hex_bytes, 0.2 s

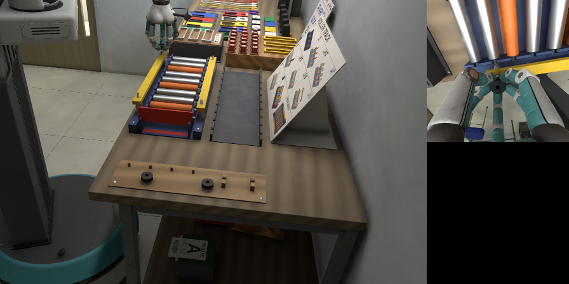R -157 512 1357, 0 100 0, -94 0 -34, 23, tips 0 -19 145, 18 -6 146, 12 16 146, -11 16 145, -19 -6 146. Base. Camera 1425, 3 56 83, 100 -6 0

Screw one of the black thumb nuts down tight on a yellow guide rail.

8118037FF800800800F32800800800800800800800800800800800800800800800800800800
